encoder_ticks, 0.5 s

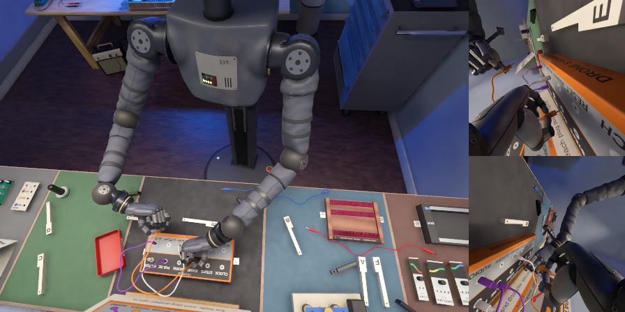R joints 26 28 -25 82 97 -67 -145, 575 -100 154, 68 56 -47, -64 77 0, 0, tips 19 35 107, 19 55 108, 7 45 62, -10 43 56, -22 42 51. L joints 26 12 -38 72 60 -25 -110, 650 12 78, 87 -8 -49, 10 100 0, 1, tips 17 -34 107, 19 -55 108, 6 -44 63, -10 -42 56, -22 -41 51. Torso joints 844. Base. Camera 621 221 944, -43 -17 -88, -26 96 -6
2344,2363,1760,2980,3154,1289,400,0,19,35,107,19,55,108,7,45,62,-10,43,56,-22,42,51,2347,2187,1615,2873,2734,1761,795,1,17,-34,107,19,-55,108,6,-44,63,-10,-42,56,-22,-41,51,844,0,0,2048

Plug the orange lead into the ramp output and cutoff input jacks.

2345,2362,1760,2979,3154,1288,400,0,20,42,103,20,48,104,7,45,63,-10,43,55,-21,41,52,2334,2191,1612,2881,2733,1769,794,0,18,-43,102,20,-47,104,6,-44,63,-10,-41,56,-21,-41,52,844,0,0,2048
